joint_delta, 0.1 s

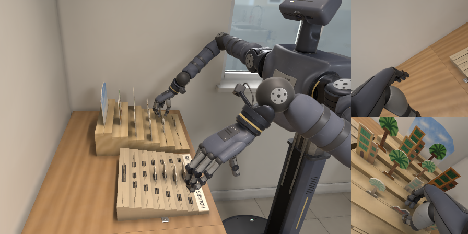R joints -3 94 -31 111 42 -30 61, 438 -476 908, 0 0 -100, 99 -16 0, 20, tips 15 30 125, 23 64 125, 6 64 125, -10 40 66, -21 39 60. L joints 69 65 -46 106 67 -86 33, 557 352 1163, 0 0 -100, -100 0 0, 96, tips 15 12 123, 21 -106 124, 4 -106 125, -13 -107 122, -28 -104 102. Torso joints 761. Base. Camera 807 781 1549, -30 -84 -45, -95 31 6

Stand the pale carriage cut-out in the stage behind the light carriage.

R497469500486479494493490t500506499i500496500m500496500l500500500 L500501500500500501500500 B500500500
